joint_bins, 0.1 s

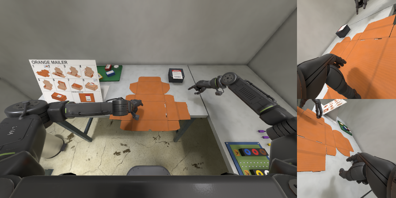R joints 50 57 -53 76 100 -54 -47, 583 -327 948, 7 7 -100, 65 75 10, 9, tips 25 41 100, 21 92 103, 4 35 77, -8 28 66, -17 28 53. L joints 67 43 -96 120 27 -59 67, 461 66 910, 5 -2 -100, -90 44 -5, 81, tips 13 11 103, 18 -89 104, 3 -89 105, -11 -90 102, -24 -88 86. Torso joints 786. Base. Head 0 52. Camera 130 -1 1450, 62 0 -78, 0 -100 0

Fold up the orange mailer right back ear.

128 128 128 128 128 128 128 255 125 122 126 128 128 128 128 136 128 128 138 127 125 151 128 128 128 128 128 128 128 128 255 128 128 128 128 128 128 128 128 128 128 128 128 128 128 128 128 128 128 128 128 128
